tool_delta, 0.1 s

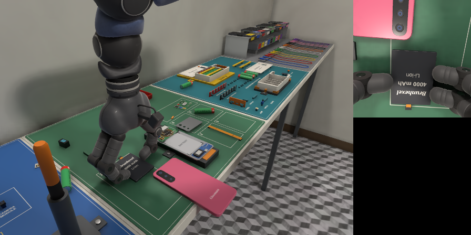R -95 342 392, 0 100 0, -61 1 -79, 47, tips 0 -35 159, 15 34 161, -15 34 161. Base. Camera 349, 0 49 87, 100 -1 0

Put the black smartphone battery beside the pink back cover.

R500500502500500500485t500509496i500492497m500492497
